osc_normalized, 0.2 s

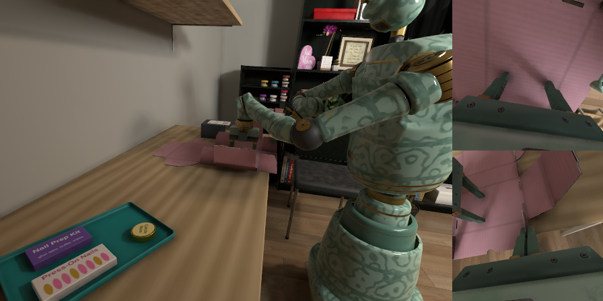R 445 -106 817, 64 0 -77, 0 -100 0, 2. L 562 28 775, 0 0 -100, -100 1 0, 75. Base. Camera 465 901 1109, 17 -93 -34, -98 -20 5

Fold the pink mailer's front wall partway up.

[0.047, -0.001, 0.029, 0.005, 0.168, 0.000, 1.00, 0.000, 0.000, 0.000, 0.000, 0.000, 0.000, -0.37, 0.000, 0.000, 0.000]
